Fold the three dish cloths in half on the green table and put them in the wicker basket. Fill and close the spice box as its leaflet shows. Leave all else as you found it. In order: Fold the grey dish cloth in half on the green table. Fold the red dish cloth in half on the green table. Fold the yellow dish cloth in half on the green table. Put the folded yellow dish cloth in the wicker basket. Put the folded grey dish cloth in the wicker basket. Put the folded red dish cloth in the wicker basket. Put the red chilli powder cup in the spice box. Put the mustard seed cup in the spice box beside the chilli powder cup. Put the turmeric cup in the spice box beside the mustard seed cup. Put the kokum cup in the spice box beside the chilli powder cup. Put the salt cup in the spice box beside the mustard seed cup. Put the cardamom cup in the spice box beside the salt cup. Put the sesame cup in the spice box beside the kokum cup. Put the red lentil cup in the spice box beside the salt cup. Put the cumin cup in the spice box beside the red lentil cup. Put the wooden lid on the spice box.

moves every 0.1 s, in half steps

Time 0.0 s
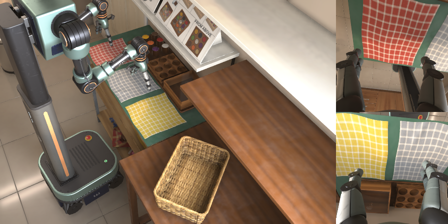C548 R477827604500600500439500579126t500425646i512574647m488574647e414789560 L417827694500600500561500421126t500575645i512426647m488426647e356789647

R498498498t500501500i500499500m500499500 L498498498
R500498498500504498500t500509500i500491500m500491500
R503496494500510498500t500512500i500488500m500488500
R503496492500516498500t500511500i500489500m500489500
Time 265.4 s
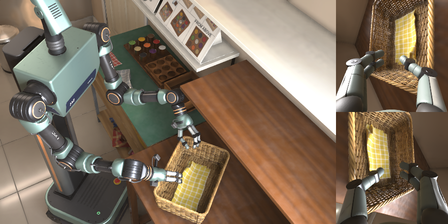C548 R522820447573566521569433471034t500474645i512525646m488525647e411809465 L541820492533565431431566529034t500526646i512475646m488475647e451809560

R458492517507496511500 L458494519499504512500
R456496517509498511500 L458494519500504514500
R460496516507498509500 L460496516503504512500
R475496509505498507500 L475496509501502508500
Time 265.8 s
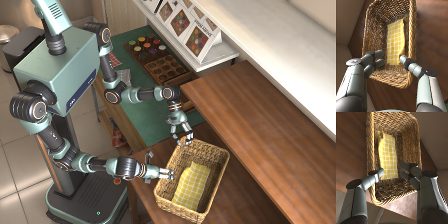C548 R512819451567569526574440469034t500474645i512525646m488525647e406810465 L531819496525568431426559531034t500526646i512475646m488475647e448810563

R492498503
hold
hold
R498498502 L498498502
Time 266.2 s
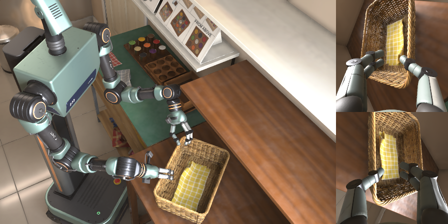C548 R512820451566570527575441469034t500474645i512525646m488525647e406810465 L531820496524568431425559531034t500526646i512475646m488475647e448810564

hold
hold
hold
R498498502
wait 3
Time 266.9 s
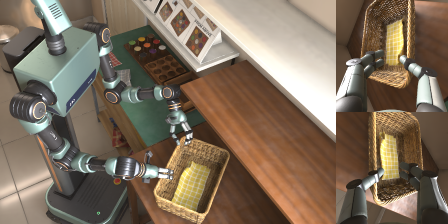C548 R512819451566570527575441469034t500474645i512525646m488525647e406810465 L531820496524568431425559531034t500526646i512475646m488475647e448810564

R498498500 B498501502
B493504507
B485508514
B476512522
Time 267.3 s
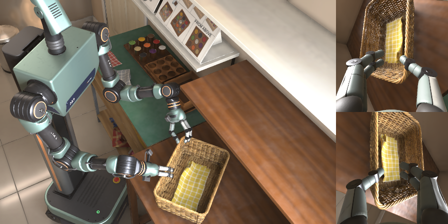C548 R512820454566570528575441470034t500474645i512525646m488525647e405810468 L530820499525568431425559530034t500526646i512475646m488475647e445810567

B467515530
B459519538
B453522543
B448524548
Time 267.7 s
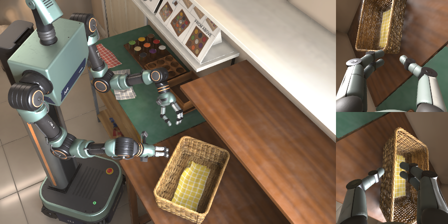C548 R506820483562570535578441478034t500474645i512525646m488525647e399810483 L519819529533568434422559521034t500526646i512475646m488475647e428810586

B444525552
B441526555
B439527557
B437528559
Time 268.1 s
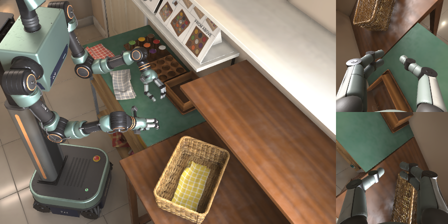C548 R492819521556570545580441491034t500474645i512525646m488525647e387810504 L498819570543568440419559508034t500526646i512475646m488475647e399810611

B435529561
B436528560
B439527557
B444525552
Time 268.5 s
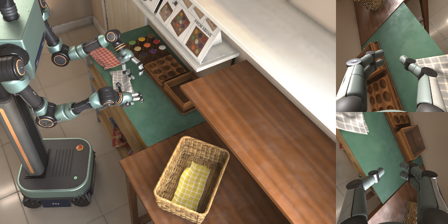C548 R470819561547570554581441506034t500474645i512525646m488525647e370810525 L467819610553567449419559494034t500526646i512475646m488475647e363810632

R503502494500500500500 B447524549
B453522545
B459519539
B466516533
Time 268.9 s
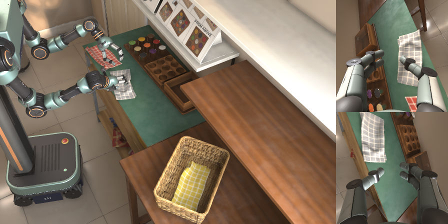C548 R449819588539570559579441517034t500474645i512525646m488525647e355810539 L439819635560568457421559483034t500526646i512475646m488475647e333810643

B473513526
B481509518
B489505510
R502500496
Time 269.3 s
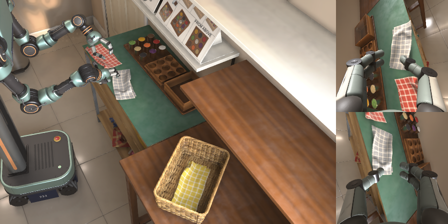C548 R439819599536570562578441522034t500474645i512525646m488525647e348810544 L426819645562568461422559478034t500526646i512475646m488475647e319810647

hold
hold
hold
hold
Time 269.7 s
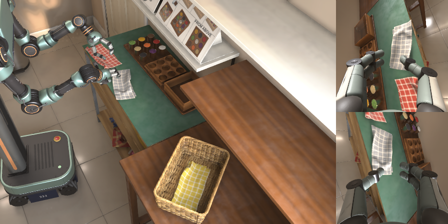C548 R440820598536570562578441522034t500474645i512525646m488525647e348810544 L427820645562568461422559478034t500526646i512475646m488475647e320810647

hold
hold
hold
hold
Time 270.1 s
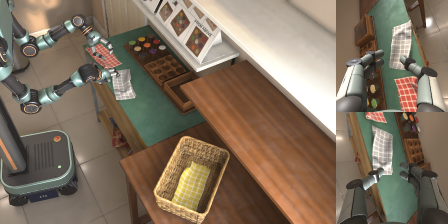C548 R439819598536570562578441522034t500474645i512525646m488525647e347810544 L426819645562568461422559478034t500526646i512475646m488475647e319810647

hold
R496510500495500506500 L496510500501498508500
R496522502493502513500 L496522500502498516500
R498532504490502521500 L500532498502498522500
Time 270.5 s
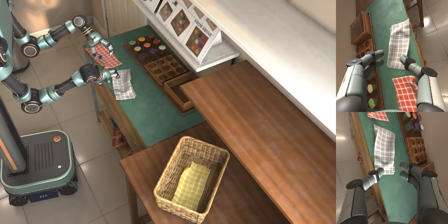C548 R439822598533573560581445523034t500474645i512525646m488525647e349810545 L426822645558572462419554478034t500526646i512475646m488475647e321810646

R500538504487502523500 L500538498501496526500
R500544504485504525500 L500544498503496530500
R498544504485504527500 L498542500503496530500
R496542504485502527500 L496540500503496530500
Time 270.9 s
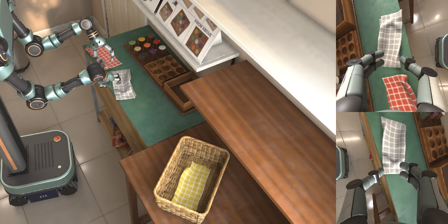C548 R439832599519584551590464526034t500474645i512525646m488525647e354808549 L426832645543583464410536476034t500526646i512475646m488475647e328807645

R498538504485502525500 L496540498503496528500
R498534504488502521500 L500534498503496525500
R498526502490502515500 L500528500502496520500
R498514500493502509500 L498514500
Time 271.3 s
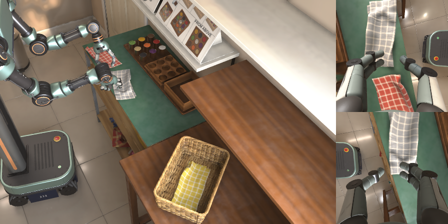C548 R438840600506590543594481527034t500474645i512525646m488525647e360805552 L426840645527590467405519474034t500526646i512475646m488475647e334804645

L496502500
R496498500 L496498500500500500500
hold
hold
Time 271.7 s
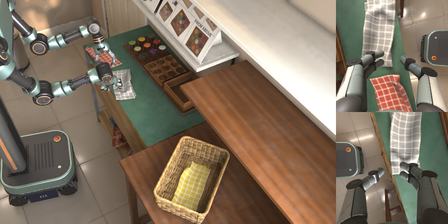C548 R438840600505591542595483527034t500474645i512525646m488525647e361804553 L425841645526591467405517474034t500526646i512475646m488475647e335804645

hold
R502500500 L500498500
R502500500
hold
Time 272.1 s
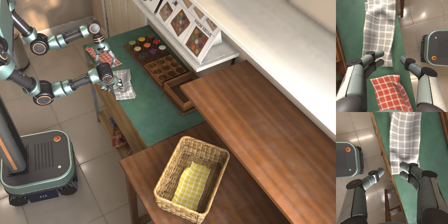C548 R438841600505591542595483527034t500474645i512525646m488525647e361804553 L426841645526591467405517474034t500526646i512475646m488475647e335804645

hold
R504506502498500502500i500501500 L506506505504500502500
R509516507496500504500 L513518509507500507500
R515524510493500505500 L517526512509498509500
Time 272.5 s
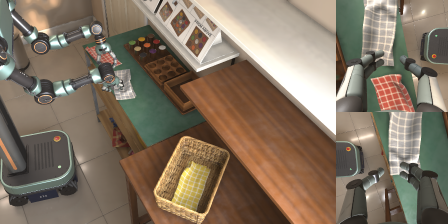C548 R440843601503592540595485527034t500474645i512525647m488525647e363803554 L427843646523593470405515474034t500526646i512475646m488475647e337803645

R515530510491502505500 L517530512509498511500
R513534507489502505500 L515534510511498511500
R508536505489500505500 L509536507511498511500
R504536502493500505500 L504536504509498509500
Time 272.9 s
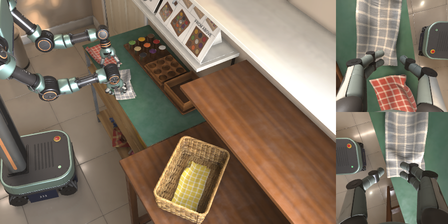C548 R443851602499594533596492527034t500474645i512526647m488525647e368800556 L431851649515596477404509473034t500526646i512475646m488475647e343799646

R500534502496500504500 L502534502505500507500
R498532500 L500532500504500502500
R498524500 L498524500
R496514500 L496514500
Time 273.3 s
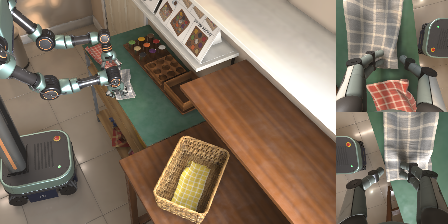C548 R443857602498595532596493527034t500474645i512526647m488525646e369799556 L431857649513597479404508474034t500526645i512475646m488475647e344798646

hold
R498504500t500505499i500496499m500496500 Lt500495499i500503499m500504499
R500504500t500502500i500497500m500498500 L500504502t500489497i500508498m500509498
R500504500t500505499i500496499m500497500 L502504502t500480492i500515495m500516495
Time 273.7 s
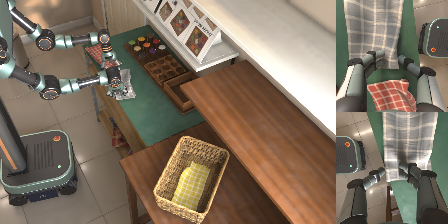C548 R443858602499595532596492527029t500477645i512523646m488523646e369799556 L431858649514597479404508474023t500519644i512480645m488478645e345798646

R500504500500502500500t500515495i500487497m500488497 L502504500500500498500t500478491i500517495m500518494
Rt500527488i500479492m500480493 L500502500t500479490i500518494m500520493
R498502498500500500500t500527486i500477491m500477491 L500498500500500498500t500485493i500514495m500516495
R500500498500500498500t500519490i500483493m500481493 L502498500t500491497i500510497m500510497
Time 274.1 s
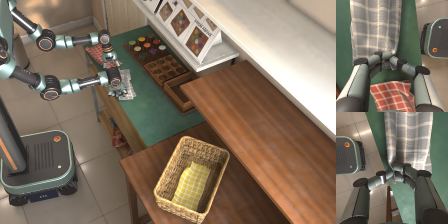C548 R444858603500595532596491527000t500495638i512509642m488511642e369799556 L432858649515597479404509474000t500504638i512494641m488491642e345798646

R504500500t500513495i500487496m500485496 L502498502500500498500t500493499i500506499m500508498
R504500500500500498500 L502500502500500496500t500494499i500504500m500508498
R504500500500500498500t500515493i500485494m500485494 L504500500t500492497i500506498m500510497
R504500500502500496500t500518491i500483493m500482492 L504500500500500496500t500491496i500508498m500512496
